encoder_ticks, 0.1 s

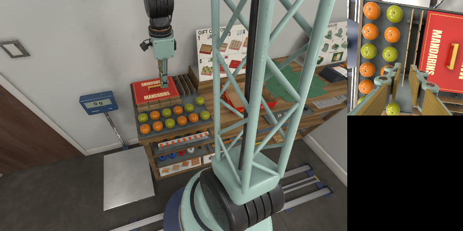R joints 10 19 125 0 35 -85, 587 -96 213, 0 0 -100, 96 -27 0, 19. Torso joints 145. Camera 44 171 707, 53 -32 -79, -52 -86 0
2160,2269,3476,2050,2448,1086,19,145

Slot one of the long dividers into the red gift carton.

2161,2266,3474,2050,2452,1085,20,121
